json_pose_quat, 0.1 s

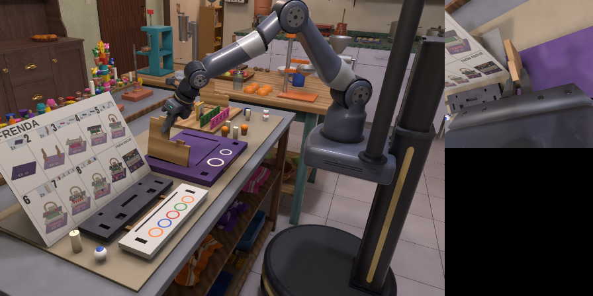R 600 380 149, 47 14 -87, 3 -99 -14, 10. Base. Camera -22 1249 595, 38 -82 -44, -90 -44 4
{"arm": {"position": [0.600, 0.380, 0.149], "rotation": [0.071, -0.968, 0.001, -0.242], "gripper": 0.010}, "base": [0.000, 0.000, 0.000]}

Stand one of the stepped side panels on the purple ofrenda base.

{"arm": {"position": [0.597, 0.382, 0.146], "rotation": [0.062, -0.969, -0.001, -0.238], "gripper": 0.000}}
